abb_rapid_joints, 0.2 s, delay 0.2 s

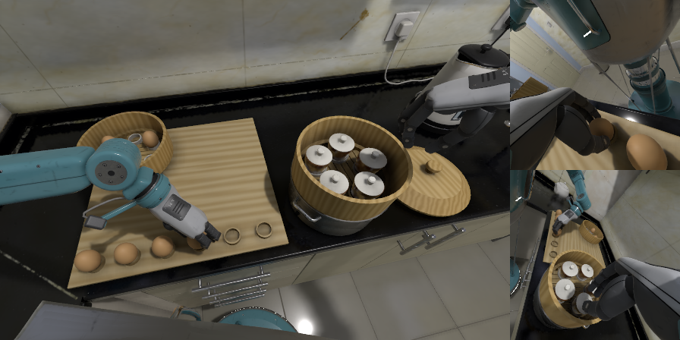R joints 119 71 -103 115 116 -60 -30, 438 -243 249, 1 0 -100, 36 93 0, 18, tips 15 30 124, 21 64 125, 4 63 125. L joints 62 62 -80 129 90 -56 -47, 298 153 54, 0 0 -100, 26 97 0, 33, tips 15 -21 124, 21 -69 125, 4 -69 125. Torso joints 288. Base. Head 6 54. Camera 148 8 533, 58 6 -81, 11 -99 0
T_ROB_R: MoveAbsJ [118.8,70.7,-103.2,114.6,116.0,-59.6,-29.7], vmax, fine, tool0;
T_ROB_R: g_MoveTo 18.1;
T_ROB_R: Set_thumb [15.2,30.4,124.1];
T_ROB_R: Set_index [21.3,63.6,125.2];
T_ROB_R: Set_middle [4.1,63.4,125.3];
T_ROB_L: MoveAbsJ [62.0,62.0,-79.8,129.1,89.6,-55.8,-47.4], vmax, fine, tool0;
T_ROB_L: g_MoveTo 32.9;
T_ROB_L: Set_thumb [15.3,-21.1,123.9];
T_ROB_L: Set_index [20.7,-68.8,125.2];
T_ROB_L: Set_middle [3.7,-69.1,125.2];
Set_torso [288.3];
Set_base [0.0,0.0,0.0];
Set_head [6.4,54.3];

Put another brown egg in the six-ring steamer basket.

T_ROB_R: MoveAbsJ [118.8,70.7,-103.2,114.6,115.9,-59.6,-29.6], vmax, fine, tool0;
T_ROB_R: g_MoveTo 17.9;
T_ROB_R: Set_thumb [15.8,30.5,124.3];
T_ROB_R: Set_index [21.3,63.7,125.2];
T_ROB_R: Set_middle [4.3,62.7,125.2];
T_ROB_L: MoveAbsJ [65.1,65.3,-76.4,130.8,95.3,-58.8,-47.6], vmax, fine, tool0;
T_ROB_L: g_MoveTo 18.2;
T_ROB_L: Set_thumb [16.4,-35.0,120.8];
T_ROB_L: Set_index [20.2,-58.2,122.4];
T_ROB_L: Set_middle [3.8,-64.5,124.1];
